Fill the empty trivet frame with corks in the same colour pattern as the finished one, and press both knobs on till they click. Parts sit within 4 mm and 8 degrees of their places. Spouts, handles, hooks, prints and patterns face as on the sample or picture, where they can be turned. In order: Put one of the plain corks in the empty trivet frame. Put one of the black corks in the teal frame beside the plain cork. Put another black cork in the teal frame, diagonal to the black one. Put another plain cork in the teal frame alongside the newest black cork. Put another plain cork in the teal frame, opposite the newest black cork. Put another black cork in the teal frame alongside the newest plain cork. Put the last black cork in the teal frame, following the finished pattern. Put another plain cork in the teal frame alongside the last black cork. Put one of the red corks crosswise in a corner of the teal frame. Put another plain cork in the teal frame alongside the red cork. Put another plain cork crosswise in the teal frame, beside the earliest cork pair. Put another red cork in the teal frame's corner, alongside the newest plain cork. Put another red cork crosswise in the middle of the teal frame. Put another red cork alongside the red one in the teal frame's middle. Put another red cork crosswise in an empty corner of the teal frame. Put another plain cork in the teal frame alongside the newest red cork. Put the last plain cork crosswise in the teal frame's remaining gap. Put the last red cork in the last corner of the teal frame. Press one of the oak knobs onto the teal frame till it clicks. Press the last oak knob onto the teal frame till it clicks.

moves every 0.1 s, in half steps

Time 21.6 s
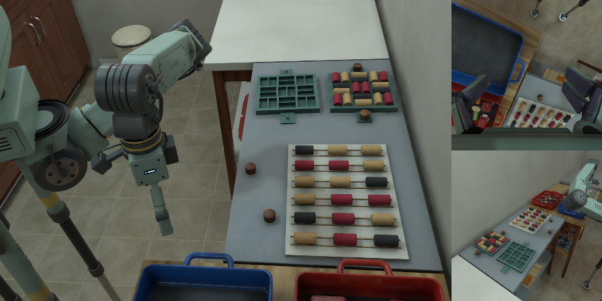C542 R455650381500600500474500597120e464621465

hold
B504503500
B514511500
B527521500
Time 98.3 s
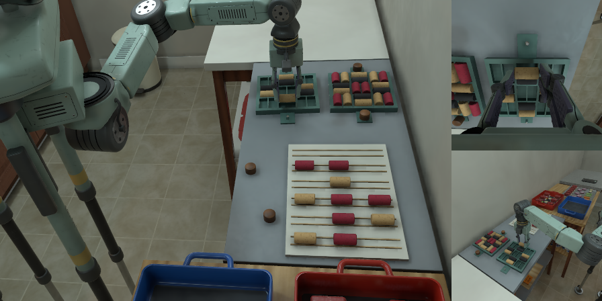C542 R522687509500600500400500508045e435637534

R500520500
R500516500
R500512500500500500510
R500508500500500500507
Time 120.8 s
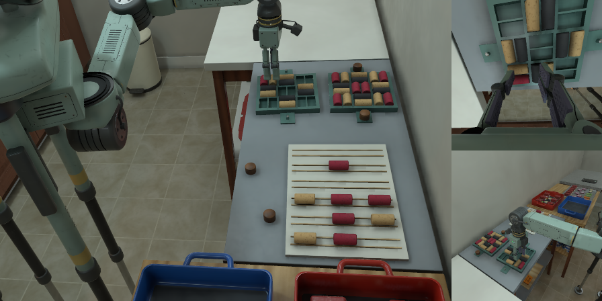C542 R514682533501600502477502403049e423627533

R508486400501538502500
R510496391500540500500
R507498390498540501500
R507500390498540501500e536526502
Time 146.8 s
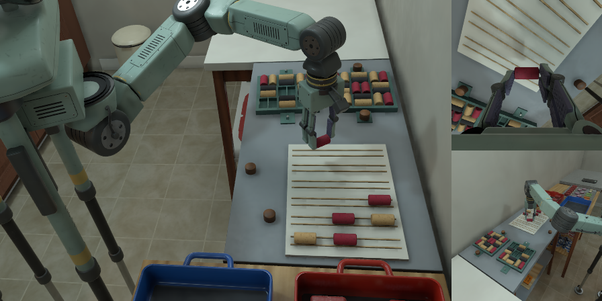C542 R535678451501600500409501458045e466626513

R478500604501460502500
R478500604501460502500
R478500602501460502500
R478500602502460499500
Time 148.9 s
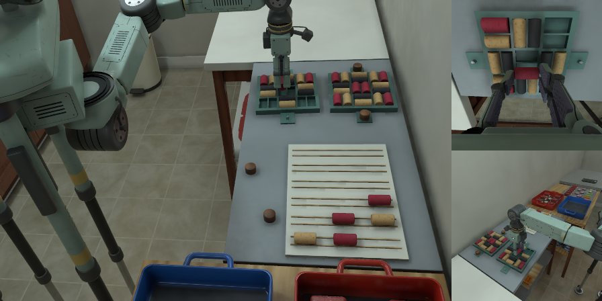C542 R520685526500600500492500400045e429629533

R500518500
R500522500
R500522500
R498518501
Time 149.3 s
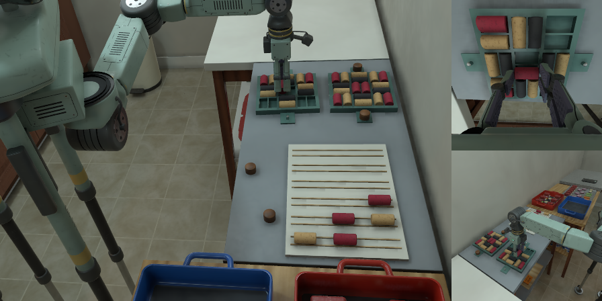C542 R520689526500600500492500400045e429630534

R500512500500500500510
R500508500500500500507
R500508500
hold
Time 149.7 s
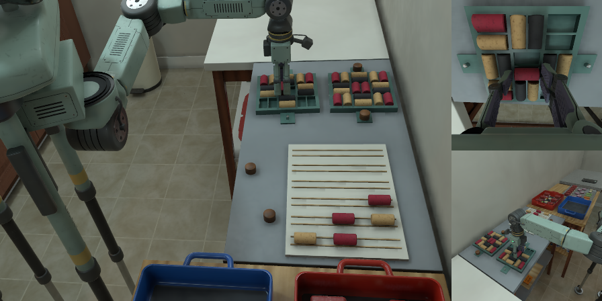C542 R520691526500600500492500400052e429631534

R500496500
R500486500
R500476500500500500477
R500478500
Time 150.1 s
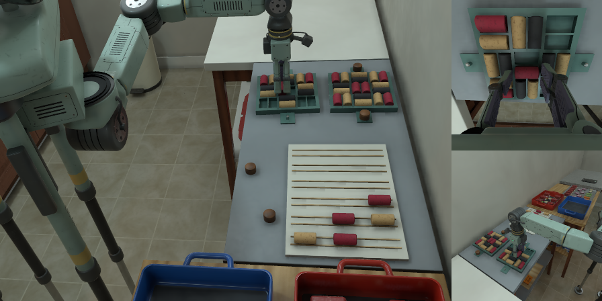C542 R520688526500600500492500400049e429630534

hold
R500502500502500499500
R499504498504500501500
R499506498
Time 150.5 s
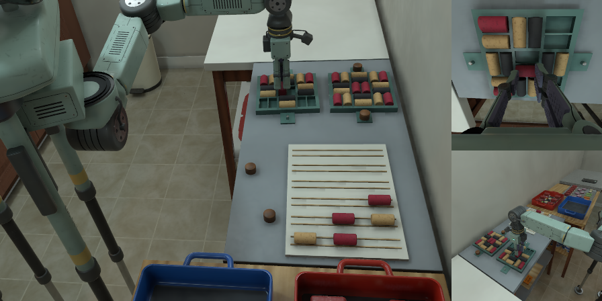C542 R520687526500600502492502400029e429629533

R500508500502500499500
R500514500
R500518500
R500524500
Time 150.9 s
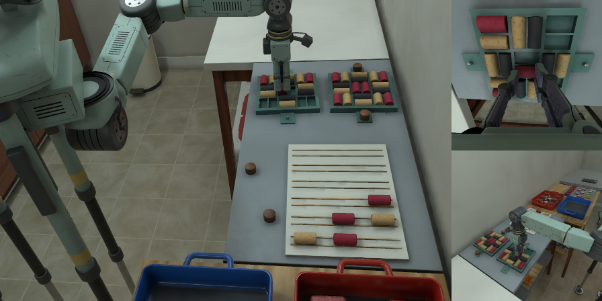C542 R520689526501600503492503400029e429630533

R500528500
hold
R501518502
hold
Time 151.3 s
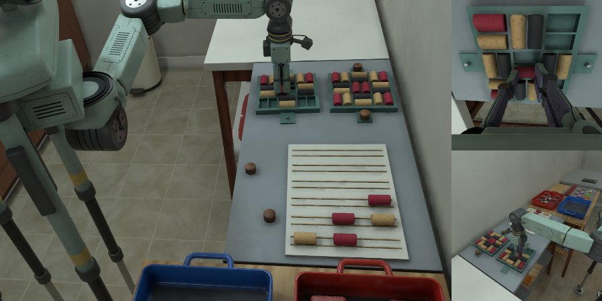C542 R520690526501600503492503400029e429630534

hold
R501498502500504500500
R501478498500508500525
R508458479500518500500
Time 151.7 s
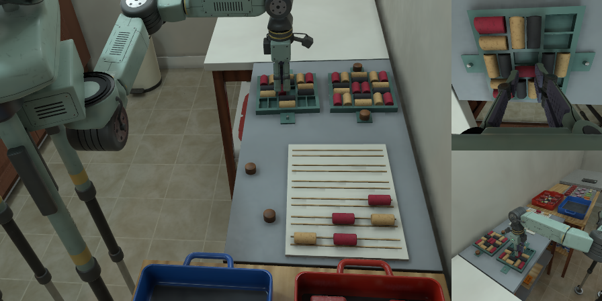C542 R520688526500600502488502401031e429630533

R518450453500526500500
R529468427500534500500
R536486408500538500500
R539496397500540500500
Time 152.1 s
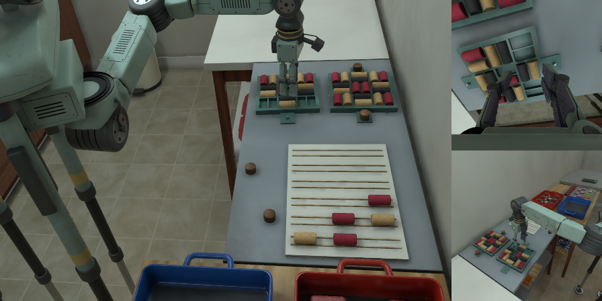C542 R526682509501600502463502407054e436627530

R540498395500540500500
R541500396498540501500
R541500396498542501500
R539500399498540501500
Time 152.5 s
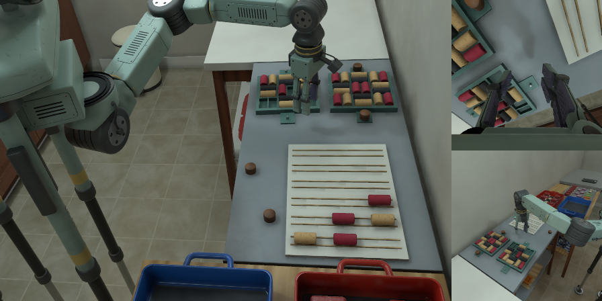C542 R534682487501600502437502422054e450627525

R539500399500540500500
R539502399500540500500
R539502397499540498500
R537500399498540499500
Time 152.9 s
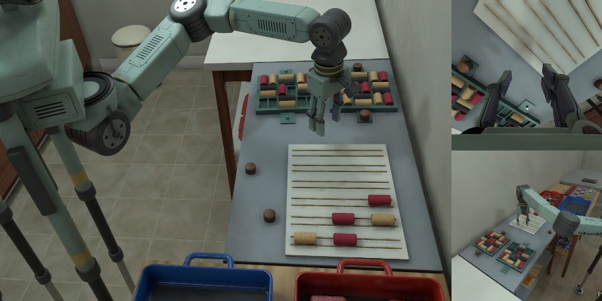C542 R543682466501600501417502444054e465628515

R537500399498540501500
R539500397500540500500
R541502396500540500500
R539500399500538500500
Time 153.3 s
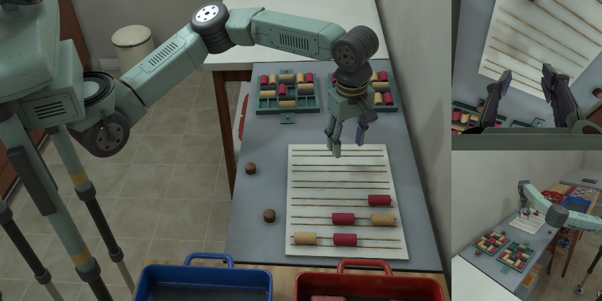C542 R550682447500600501406501467054e478630501

R539500399500540500500
R539500397499540498500
R539502399499540498500
R533506413499534498500
